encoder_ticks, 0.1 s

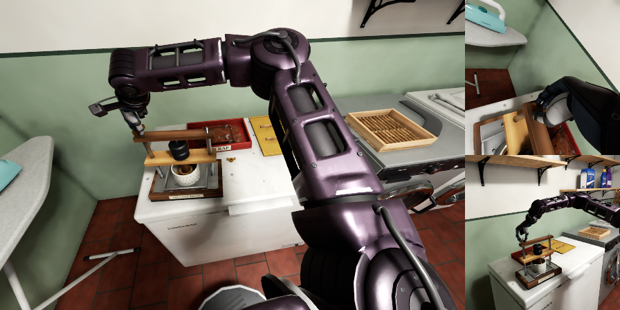R joints 113 23 -107 88 81 -60 57, 587 -8 268, 0 0 -100, 97 25 0, 11, tips 13 27 105, 20 51 105, 5 50 105, -8 35 48, -19 35 44. Torso joints 699. Base. Head -30 46. Camera 121 -42 571, 59 -35 -73, -50 -86 0
3330,2310,831,3055,2966,1366,2694,11,13,27,105,20,51,105,5,50,105,-8,35,48,-19,35,44,699,0,0,2048,1704,2577

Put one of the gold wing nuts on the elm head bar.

3329,2310,831,3054,2966,1366,2694,19,13,21,105,20,56,105,5,55,105,-9,35,48,-19,35,43,699,0,0,2048,1705,2577
